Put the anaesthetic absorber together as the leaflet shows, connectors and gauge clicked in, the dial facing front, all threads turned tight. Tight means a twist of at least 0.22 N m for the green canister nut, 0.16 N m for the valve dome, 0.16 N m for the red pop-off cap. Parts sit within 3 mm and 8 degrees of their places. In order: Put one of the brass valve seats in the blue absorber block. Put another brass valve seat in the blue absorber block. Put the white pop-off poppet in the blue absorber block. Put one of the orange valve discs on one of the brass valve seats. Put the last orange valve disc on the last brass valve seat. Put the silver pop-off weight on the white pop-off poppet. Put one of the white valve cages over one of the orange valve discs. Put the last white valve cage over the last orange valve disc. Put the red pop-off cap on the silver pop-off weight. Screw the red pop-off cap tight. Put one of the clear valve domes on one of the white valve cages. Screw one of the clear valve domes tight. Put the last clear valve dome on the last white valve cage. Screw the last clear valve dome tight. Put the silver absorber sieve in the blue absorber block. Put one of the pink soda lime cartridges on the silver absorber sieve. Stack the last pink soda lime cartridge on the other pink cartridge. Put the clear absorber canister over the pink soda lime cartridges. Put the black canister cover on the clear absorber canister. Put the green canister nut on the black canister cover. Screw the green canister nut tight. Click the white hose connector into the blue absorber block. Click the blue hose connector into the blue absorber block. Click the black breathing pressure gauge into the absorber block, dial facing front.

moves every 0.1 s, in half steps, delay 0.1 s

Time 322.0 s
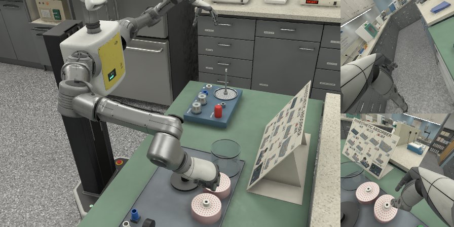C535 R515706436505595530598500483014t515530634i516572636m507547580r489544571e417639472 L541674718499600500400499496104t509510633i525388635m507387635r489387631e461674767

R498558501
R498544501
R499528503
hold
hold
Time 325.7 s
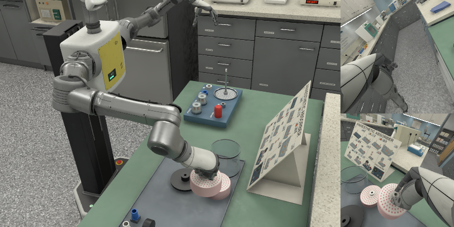C535 R516690444505596529598500482006t516535634i517566635m507548570r489545561e412629473 L541674718499600500400499496104t509510633i525388635m507387635r489387631e461674767

R514422572t502519493r500501499e489464509
R517438586t502519494e491468510
R519454594t502519494i504480493e496470510
R521470600t502519494
R522482602t502519494
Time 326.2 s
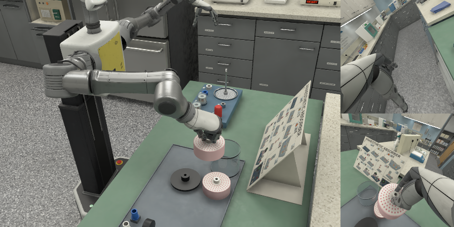C535 R521674465505596529598500482006t516535634i518566636m507549568r489546560e408620476 L541674719499600500400499496104t509510633i525388635m507387635r489387631e461674767

R520490602t502519493
R521496604t502520493e520482511
R521498604t502520493e525480513
R521496604t502519493e530480515
R521496604t502519493e535482516
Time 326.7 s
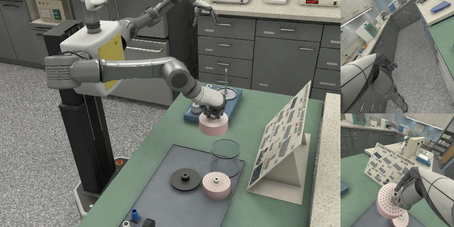C535 R528672494505596529598500482006t516535634i519566636m507549568r489546560e413615479 L541674719499600500400499496104t509510633i525388635m507387635r489387631e461674767

R520496602e540482518
R520496602e544480522
R520498602e550482524
R520498602e553484527
R520496602e556484530
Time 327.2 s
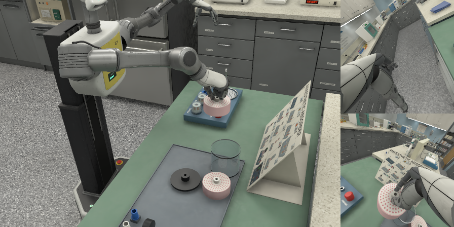C535 R535672522505596529598500482006t516535634i519566636m507549568r489546560e425610485 L541674719499600500400499496104t509510633i525388635m507387635r489387631e461674767

R520498602e560486533
R520496602e561488537
R520496602e563490541
R520496602e563490545
R519498601e564492549
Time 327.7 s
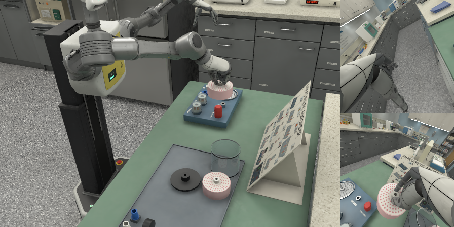C535 R542672551505596529598500482006t516535634i519566636m507549568r489546560e441606495 L541674719499600500400499496104t509510633i525388635m507387635r489387631e461674767

R521498600e564492553
R521496600e562492558
R519496601e562496563
R519496601e559498566
R519496601e557498571
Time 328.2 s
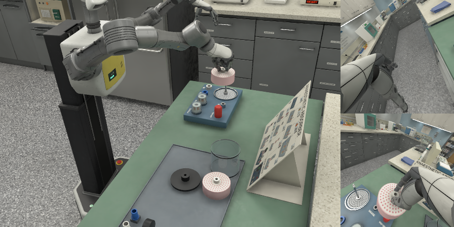C535 R549672580505596529598500482006t516535634i519566636m507549568r489546560e457603512 L541674719499600500400499496104t509510633i525388635m507387635r489387631e461674767

R519498601t505519494i501480492e556500574
R519500601t505519494e553504578
R518502592t505519494e547506575
R516506584t505519494e541510571
R514508572502500499500t505519494i503481493e536512563
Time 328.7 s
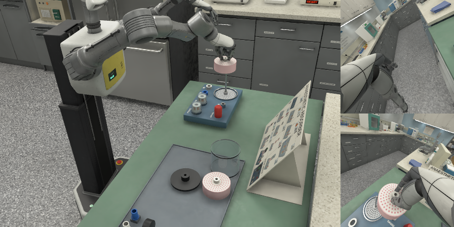C535 R555674607505596529598500482006t516535634i517565635m507549568r489546560e471604532 L541674719499600500400499496104t509510633i525388635m507387635r489387631e461674767

R509512557t505520494e528516551
R504516535t505520494e522518532
R500520515t505519494e516518517
R497512503t505519494
Rt505519494
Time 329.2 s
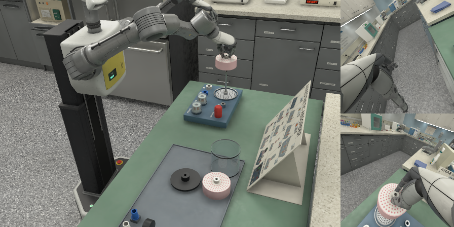C535 R558679619505596529598500482006t516535634i517565636m507549568r489546560e475607539 L541674719499600500400499496104t509510633i525388635m507387635r489387631e461674767

Rt505519494
Rt505519494
R497498499t505519494
R498500496t505519494
R499504492t505519494
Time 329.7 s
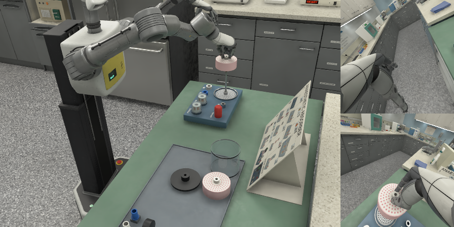C535 R558679619505595529598500482006t516535634i517565636m507549568r489546560e476608539 L541674719499600500400499496104t509510633i525388635m507387635r489387631e461674767

R499506492t505519494
R498506496t505519494
R497504499t505519494
R496506500t505519494
R495506498t505519494
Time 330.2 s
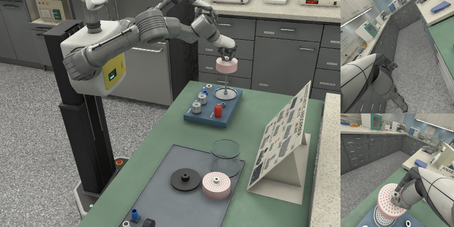C535 R558682618505595529598500482006t516535634i517565636m507549568r489546560e476609539 L541674719499600500400499496104t509510633i525388635m507387635r489387631e461674767

R497506497t505519494
R497506497t505519494
R497508499t505519494
R497508499t505519494
R497506499t505519494
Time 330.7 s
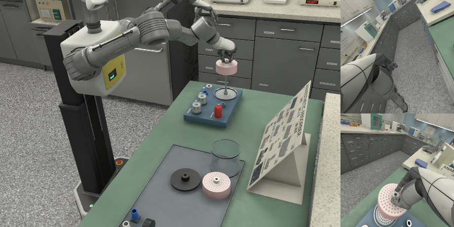C535 R558685618505595529598500482006t516535634i517565636m507549568r489546560e477611538 L541674719499600500400499496104t509510633i525388635m507387635r489387631e461674767

R495506498t505519494
R495506498t505519494
R497506497t505519494
R497506499t505519494
R497502499t505519494
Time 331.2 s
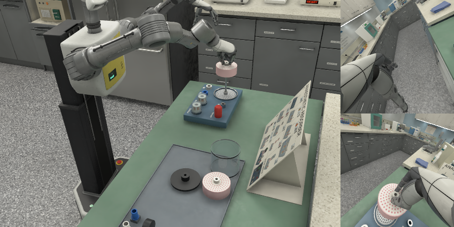C535 R558687618505595529598500482006t516535634i517565636m507549568r489546560e478613538 L541674719499600500400499496104t509510633i525388635m507387635r489387631e461674767

Rt505519494
Rt505519494
Rt505519494
R497498497t505519494
R497522497t505519494e509514505
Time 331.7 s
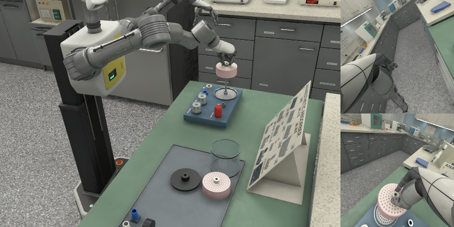C535 R558688618505595529598500482006t516535634i517565636m507549568r489546560e478613538 L541674719499600500400499496104t509510633i525388635m507387635r489387631e461674767

R497552499t505519494e517534504
R497568499t505519494e522550501
R497572499t505519494e522554501
R497568499t505519494e520554502
R497560499t506520494e518552501
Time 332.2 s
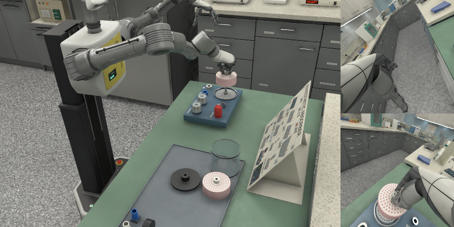C535 R558704618505596529598500482007t516534634i517565635m507549568r489546560e483625538 L541674719499600500400499496104t509510633i525388635m507387635r489387631e461674767

R496550500t506520494e513544501
R496542500t506520493e512538502
R497530497t506519493e508526503
R497520497t506519493
R497510499t506519494
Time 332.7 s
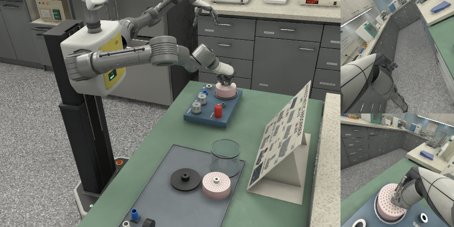C535 R558717618505596529598500482006t516535634i517565635m507549568r489546560e485633538 L541674719499600500400499496104t509510633i525388635m507387635r489387631e461674767

Rt506519494
Rt505519494
Rt506519494
R497498499t505517495i503483494
R497498499500498500500t502507498i501493498
R497498499500496500500t500499500i500501500
R497498499500498500500
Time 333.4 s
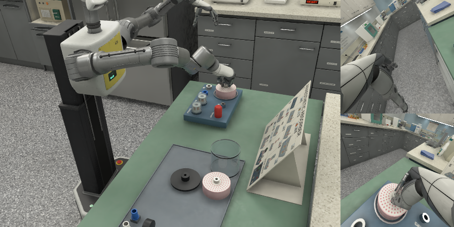C535 R558718618505596529599500483007t516534634i517566636m507549568r489546560e485634537 L541674719499600500400499496104t509510633i525388635m507387635r489387631e461674767

R497498499500502500500i500501500
Rt500499500
R496498500500498500500t500498500i500502500
Rt499496500i499504500
R497498497500502500500i499504500
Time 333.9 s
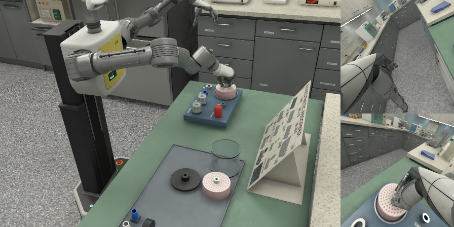C535 R558718618504596529599500484011t515531634i517568636m507549568r489546560e485634537 L541674719499600500400499496104t509510633i525388635m507387635r489387631e461674767

R497482497t500499500m500500502r500499502
R497462499i500501500
R497436499m500498504r500499506e489454505
R497414499m500499503r500499506e483438507
R498394496m500497505r500499506e475424507
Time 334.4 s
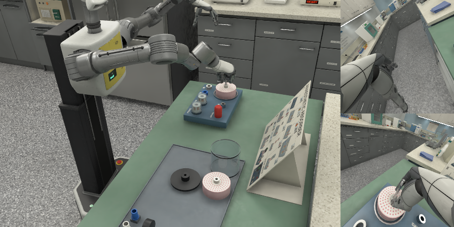C535 R558707618505595529598500483014t515529634i516572636m507547571r489545564e483625537 L541674719499600500400499496104t509510633i525388635m507387635r489387631e461674767

R498380490m499500507r500499505e467418505
R509400455r500499504e466438482
R521440411500498500500e469470452
R529472379500494500500m500500502e470494435
R529492368500492500500m500500502e471508432
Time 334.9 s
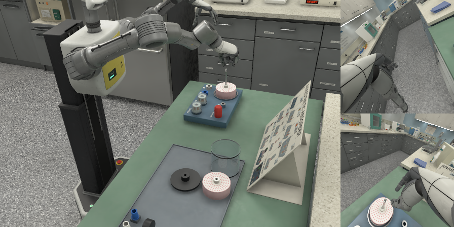C535 R561684605505595529599500484014t515529634i516572636m507547578r489543571e473611528 L541674719499600499400499496104t509510633i525388635m507387635r489387631e461674767

R522498369500492500500e471514432
R516496369499494498500e468512435
R509498368499494498500e467512438
R502498367500492500500e466516441
R497498366500492500500e464520441
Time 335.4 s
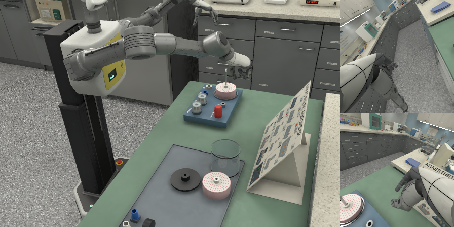C535 R567684568503595530600500491014t515529634i516572636m507546580r489543571e463614509 L541674719500600499400500496104t509510633i525388635m507387635r489387631e461674767

R492500364500494500500e463524444
R484498366498494501500e461526445
R477496369498492501500e459532444
R471498371498492501500e460536447
R465500372500492500500e457536451
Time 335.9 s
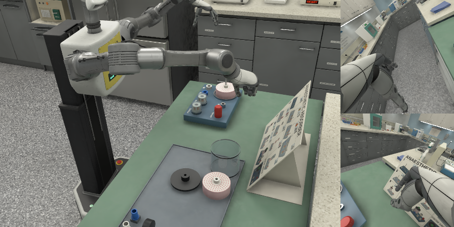C535 R563684532501595530600500498014t515529634i516572636m507546580r489543571e451622493 L541674719500600499400499496104t509510633i525388635m507387635r489387631e461674767

R458498372500492500500e454532454
R453498374498492501500e457532460
R446498378498492501500e454530463
R440498380500492500500e454526468
R436498381500492500500e458524472
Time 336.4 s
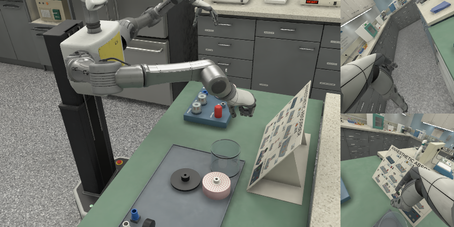C535 R550684497499596530600500506014t515529634i516572636m507546580r489543571e436629481 L541674719499600499400499496104t509510633i525388635m507387635r489387631e461675767

R431500384500492500500e461522475
R426500388501492502500e463522479
R426502393499494503500e469518483
R440536417498496501500e478526485
R460574447e488538488
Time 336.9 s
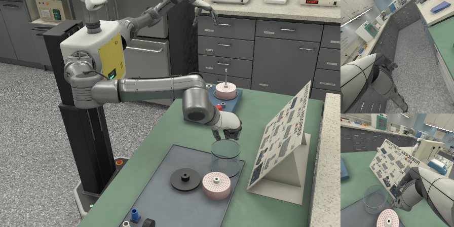C535 R531685467497596529599499512014t515529634i516572636m507546580r489543571e425635475 L541674719500600500400500496104t509510633i525388635m507387635r489387631e461674767

R479596476e501542491
R492594492e511540495
R498582501e514536498
R499568503500500500500
R496552502
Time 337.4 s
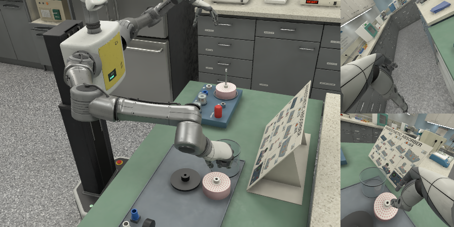C535 R528709462496595529599500513014t515529634i516572636m507546580r489543571e426645473 L541674719499600500400499496104t509510633i525388635m507387635r489387631e461674767

R496540500
R498522501
hold
hold
hold
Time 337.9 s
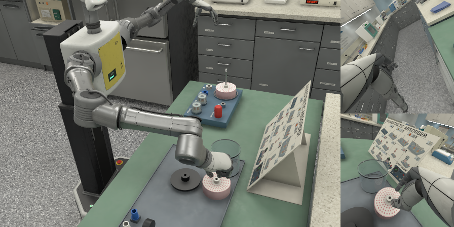C535 R528717462496595529599500513014t515529634i516572636m507546580r489543571e426648473 L541674719499600500400499496104t509510633i525388635m507387635r489387631e461674767

hold
hold
R499498503
hold
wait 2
R496516506
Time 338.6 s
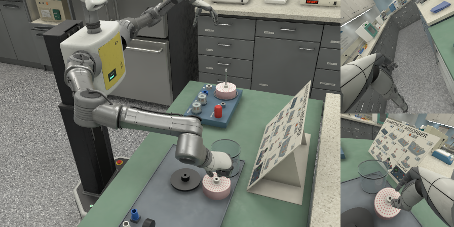C535 R528717462496596529599500513014t515529634i516572636m507546580r489543571e426648473 L541674719499600500400499496104t509510633i525388635m507387635r489387631e461674767

R495534513
R497538512
R498532510
R496526506e510508502
R497520503
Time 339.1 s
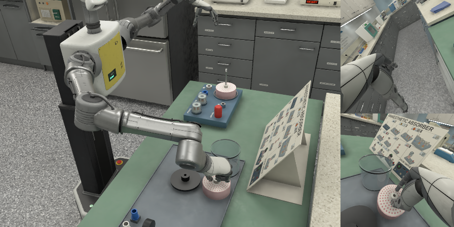C535 R527726465496595529599500513014t515529634i516572636m507546580r489543571e426651473 L541674719499600500400499496104t509510633i525388635m507387635r489387631e461674767

R498508501
hold
R498502501
hold
Rt500501500i500496500
Rt501505500i501493500
hold
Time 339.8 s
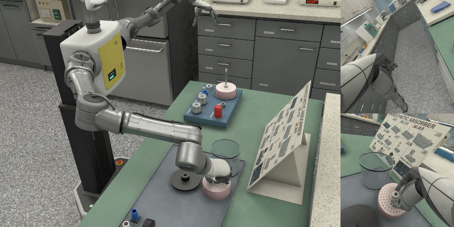C535 R527727465496596529599500513012t515530634i516569636m507546580r489543571e427651473 L541674719499600500400499496104t509510633i525388635m507387635r489387631e461674767

hold
Rt501504500i500498499
Rt500505499i500492498
Rt501512496i502485495m500500497r500500497
Rt502519493i504478492
R496496500t502519494i504478492m500500496r500500497
R496470500t501519494m500500497r500500497
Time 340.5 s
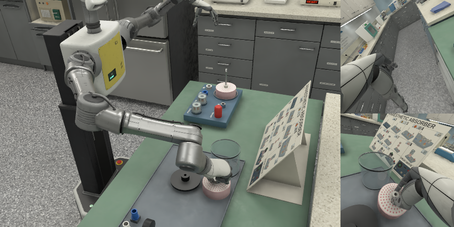C535 R527727465496596529599500513006t516534634i518566636m507547577r489543568e427651473 L541674719499600500400499496104t509510633i525388635m507387635r489387631e461674767

R498436501500502500500t502519494m500500497r500500497
R498406501500504500500t502520493m500500497r500500497
R497390503500504500500t502520493m500500497r500501497e488450503
R498386501500504500500t502520493m500500497r500501497e492448506
R498388501500504500500t502519494m500500497r500501497e494454507
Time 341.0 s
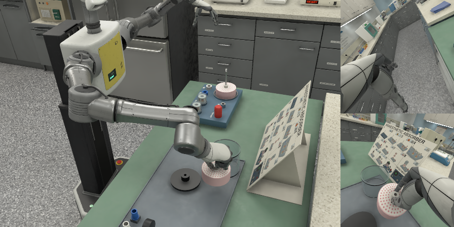C535 R527703465497596529600500509006t516534634i518565636m507547572r489544563e422640473 L541674719500600500400500496104t509510633i525388635m507387635r489387631e461674767

R499390503500504500500t502519494m500500497e495456509
R500392511500504500500t502519494m500501497r500501498
R503398532500504500500t502519493
R508412553500504500500t502520493m500501498r500501499
R511440578500504500500t502520494m500501499r499501499
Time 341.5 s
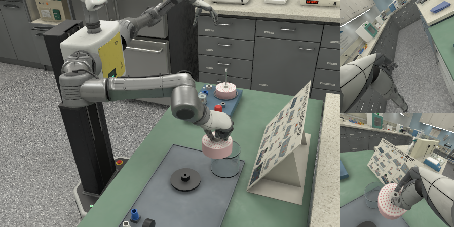C535 R529676471499596529600500505007t516534634i518565636m507548568r489546561e419628475 L541674719499600500400499496104t509510633i525388635m507387635r489387631e461674767

R516468598500504500500t502519494e504472509
R518486603500504500500t502519494e509474511
R517494606502504499500t502520493e515482511
R517496606502504499500t502520493e521482513
R517496606500504500500t502520494e527480517
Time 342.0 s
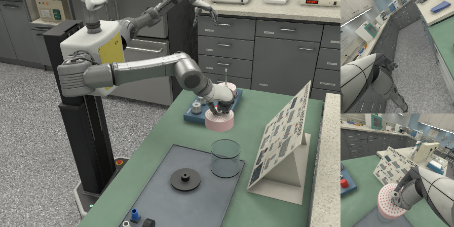C535 R534672499499596529600500501007t516534634i518565636m507549568r488546560e421622478 L541674719499600500400499496104t509510633i525388635m507387635r489387631e461674767

R517496606500504500500t502520494e532480519
R517498606502504499500t502520494e536482519
R517496606502504499500t502520493e543482523
R517498606502506499500t502520493e547482528
R517498606t502520493e550484531
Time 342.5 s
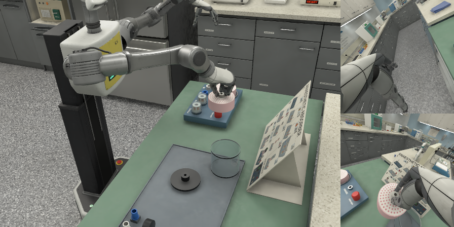C535 R540672529501596529600501496007t516534634i518565636m507549568r488546560e431616484 L541674719499600500400499496104t509510633i525388635m507387635r489387631e461674767

R517496606500504500500t502520493e554486534
R516496604500504500500t502519493e555486537
R516496604501504497500t503520493e557488541
R516498604501504497500t503520493e561490546
R515498602502506499500t503520494i503480493e563492551
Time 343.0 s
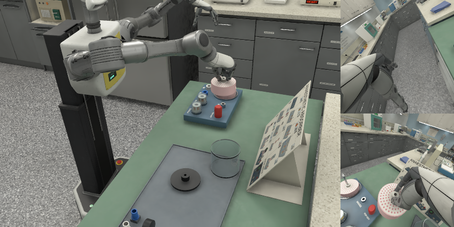C535 R546673558502596529600500492007t516534634i518565636m507549568r488546560e446612495 L541674719499600500400499496104t509510633i525388635m507387635r489387631e461674767

R516496604502506499500t503520494e564492558
R516496604500504500500t502519493e563494562
R516496604500504500500e561494567
R516496604501504497500e559496573
R516496604501504497500e556498576
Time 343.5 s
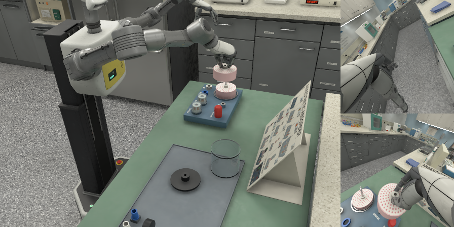C535 R552672587503596529599500488007t516535634i519565636m507549568r488546560e462609512 L541674719499600500400499496104t509510633i525388635m507387635r489387631e461674767

R515498602500504500500e553500579
R515498596500506500500e550502581
R514500588e541504576
R510508574501504497500e535508566
R507516558e529514553
